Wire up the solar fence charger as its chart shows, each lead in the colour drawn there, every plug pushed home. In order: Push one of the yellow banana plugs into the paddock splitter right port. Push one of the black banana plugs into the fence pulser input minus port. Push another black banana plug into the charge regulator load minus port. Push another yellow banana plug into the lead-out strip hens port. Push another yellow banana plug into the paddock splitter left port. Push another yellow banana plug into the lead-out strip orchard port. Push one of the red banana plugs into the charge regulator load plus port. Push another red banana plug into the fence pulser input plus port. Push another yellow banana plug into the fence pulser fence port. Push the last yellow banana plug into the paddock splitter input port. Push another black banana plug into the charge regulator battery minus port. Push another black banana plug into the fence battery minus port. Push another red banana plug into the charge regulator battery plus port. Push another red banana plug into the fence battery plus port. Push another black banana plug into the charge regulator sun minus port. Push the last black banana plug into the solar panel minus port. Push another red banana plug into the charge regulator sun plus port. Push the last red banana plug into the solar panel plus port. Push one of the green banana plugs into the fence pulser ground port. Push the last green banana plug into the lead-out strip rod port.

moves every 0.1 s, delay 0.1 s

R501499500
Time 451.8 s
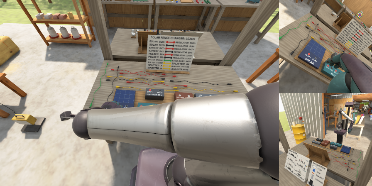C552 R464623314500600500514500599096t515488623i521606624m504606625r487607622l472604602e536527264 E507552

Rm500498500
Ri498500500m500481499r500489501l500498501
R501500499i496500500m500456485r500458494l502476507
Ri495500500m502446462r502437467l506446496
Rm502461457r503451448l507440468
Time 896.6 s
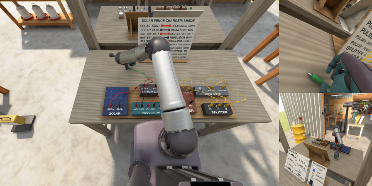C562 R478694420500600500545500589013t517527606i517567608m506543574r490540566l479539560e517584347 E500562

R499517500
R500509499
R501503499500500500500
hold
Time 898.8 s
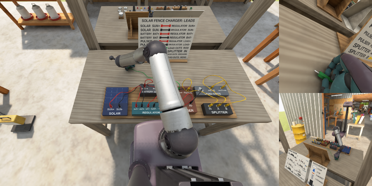C562 R477697420500600500545500589000t517536605i518557608m506543568r490540560l479539555e516586348 E500562

R501469499i505478483m500500497r500501497l500501498
R501472499
R501480499m500501498l500501498
Rm500501498r499501499
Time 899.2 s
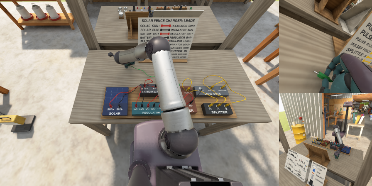C562 R477688420500600500545500589000t517536605i519557608m506543565r491541557l479540552e518580346 E500562

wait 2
Rm500501499r500502499l500501499
hold
R501497499
R501490499500500499500
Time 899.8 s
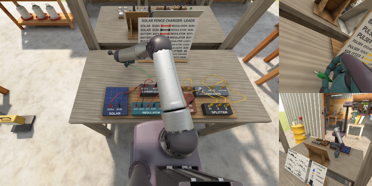C562 R477686420500600500545500589000t517536605i519557608m506545562r490543556l478542550e519579346 E500562

R502478499499501499500
R506459498499502497500
R513444496498503496500
R530439493497504494500
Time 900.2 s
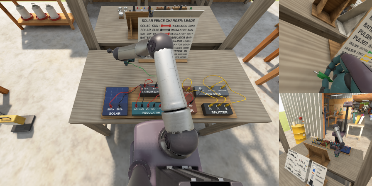C562 R478677420502600499546500589000t517536605i519557608m506545562r490543556l478542550e521573344 E500562

R548445489496505493500
R565457486495506492500
R573468483495506491500e530467481
R577479482494507490500e527473483
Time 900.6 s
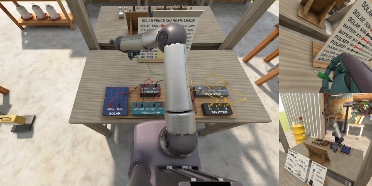C562 R494660416509599495551500586000t517536605i519557608m506545562r490543556l478542550e531560337 E500562

R579486482493508489500i505478482
R580490483491510488500
R580492483490511487500
R580493483489511487500
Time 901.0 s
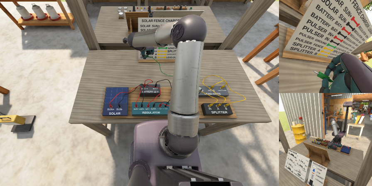C562 R521655410521597485559500580000t517536605i519557608m506545562r490543556l478542550e539554333 E500562

R580494482489511487500
R580494480488511487500
R580495478488511487500t504521487
R578497475488511487500
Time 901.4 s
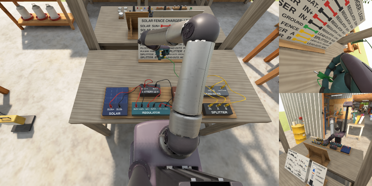C562 R548653403532589469569501572000t517536605i519557608m506545562r490543556l478542550e546553332 E500562

R577499471488511488500
R575501466488511489500
R573503462488510490500
R570505456489509491500
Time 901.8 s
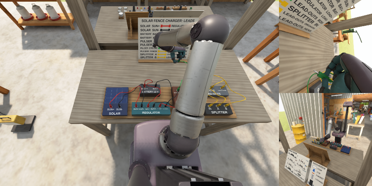C562 R574653392538579452578500562000t518536605i519557608m506545562r490543556l478542550e552554331 E500562

R567508452490508492500
R563510447491507493500
R560512444492506494500e516497491
R557514442493505495500i505478481
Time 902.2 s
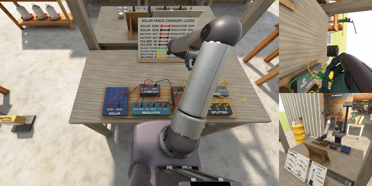C562 R597655375540569439584500555000t518536605i519557608m506545562r490543556l478542550e559553328 E500562

R554517444494505496500
R541526456495504497500
R526535472
R512535487498501499500
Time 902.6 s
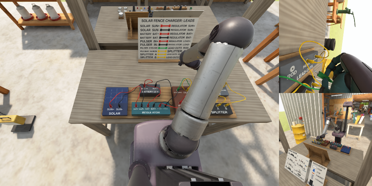C562 R613662358539563433587500550000t518536605i519557608m506545562r490543556l478542550e564555328 E500562

R504528494
R501516498
hold
R500502499
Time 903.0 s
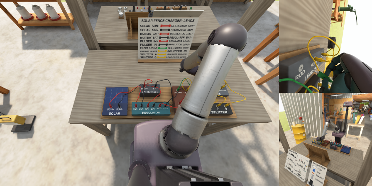C562 R615671356539562431587500550000t518536605i519557608m506545562r490543556l478542550e566560331 E500562

hold
hold
Rt503520488i506478480
hold
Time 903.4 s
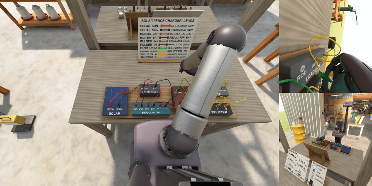C562 R615671356539562432587500550000t518536605i519557608m506545562r490543556l478542550e566560331 E500562

R499500499
hold
hold
R500506497499499501500
R501512495499498502500
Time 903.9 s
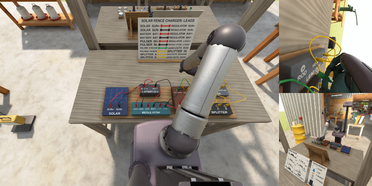C562 R615671356539562432587500550000t518536605i518557608m506545562r490543556l478542550e566560331 E500562

R502516495499498502500
R503517496
R502514498
R501510499
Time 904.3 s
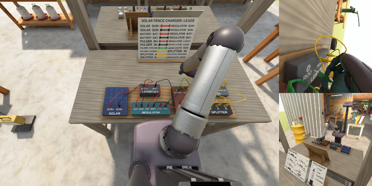C562 R616677355539561432586502551000t518536605i518557608m506545562r490543556l478542550e567564333 E500562

R500506499
R500504499
hold
hold
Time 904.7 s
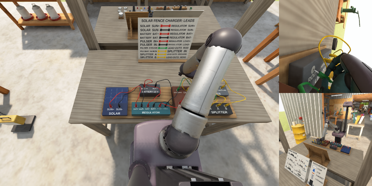C562 R616679355539562432586502551000t518536605i518557608m506545562r490543556l478542550e568565334 E500562

hold
R498501500
R497500501
R495500502
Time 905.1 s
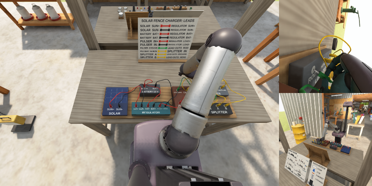C562 R616679355539562432586502551000t518536605i518557608m506545562r490543556l478542550e567565334 E500562

R494501502
R494501502
R494501502
R494500504
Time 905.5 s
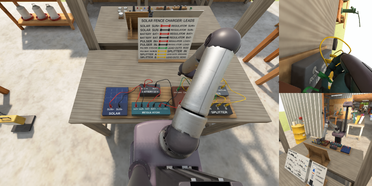C562 R615679356539562432586502551000t519536605i518557607m506545562r490543556l478542550e567565334 E500562

R494501506t502520489i506478480
R494501508
R494502510
R493502510
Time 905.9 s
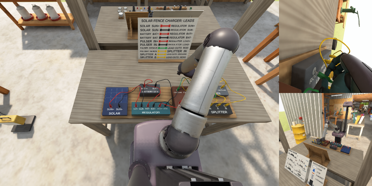C562 R614678358539561431586502551000t518536606i518557608m506545562r490543556l478542550e566566336 E500562

R493503510500499501500
R493503508
hold
Rt505522486
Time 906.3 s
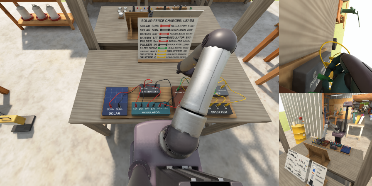C562 R613679360539561431586502551001t516535607i519557607m506545562r490543556l478542550e565567337 E500562

R497500500
hold
hold
hold
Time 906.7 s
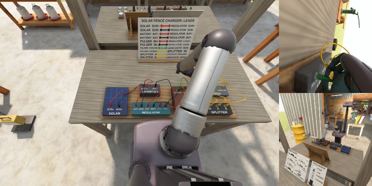C562 R612679360539561432586502551002t516535607i519557607m506545562r490543556l478542550e566567336 E500562

R497500500
R496501500
R496502499
R497503498
R497505497
R497507497t505523485i505479482
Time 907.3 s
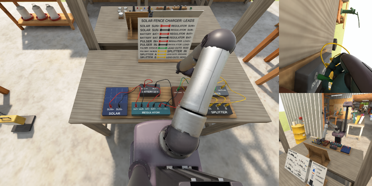C562 R612680360540561432586502551002t516535607i519557607m506545562r490543556l478542550e565567337 E500562

R496508497
R496509497
R496510497
R495509497
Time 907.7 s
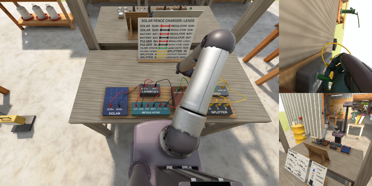C562 R612681360540562432586501551002t516535607i519557606m506545562r490543556l478542550e566568337 E500562

R495507497
Rt505524483i505479486
hold
hold
R496505497t503513493i503488494
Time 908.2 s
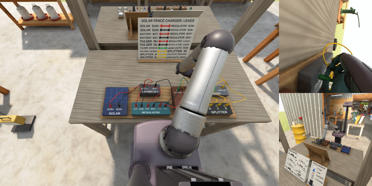C562 R612681360540562432586501551001t515536607i518558607m506545562r490543556l478542550e566569337 E500562

R496503496t501500500i500499499
R496501496t500496501i497500499
R497499497t500494501i493502498
R499496497t500492501i497505498m500499503r500499502l500499501
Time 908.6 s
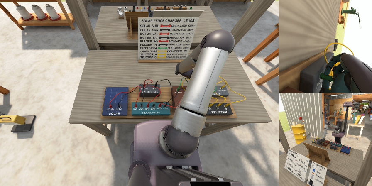C562 R612682359539562432586502551006t515533607i518562608m506545562r490543556l478542550e566569337 E500562

Rt501494501i498506499m500499506r500496504l501498505
Rt502496500i499505500r500499505l500499504
R500499499i499502501m500500506r500499504l501498504
Ri500500501m500500505r500501507l501499504
